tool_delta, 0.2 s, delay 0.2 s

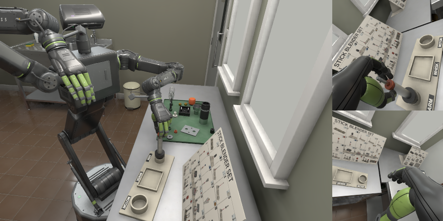R -264 279 564, 0 100 0, 78 0 -63, 96, tips 15 -12 123, 21 106 124, 4 106 125, -13 107 122, -28 104 102. L -10 544 713, 5 99 -10, -49 11 86, 26, tips 15 -27 124, 24 -66 126, 6 -68 126, -10 -42 57, -22 -41 52. Base. Camera 721, 2 51 86, 100 -3 0

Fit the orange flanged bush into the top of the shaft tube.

R500500500500500500500 L500497484489499500502t500501500i500499500m500500500r500501506l501502507 B500500500
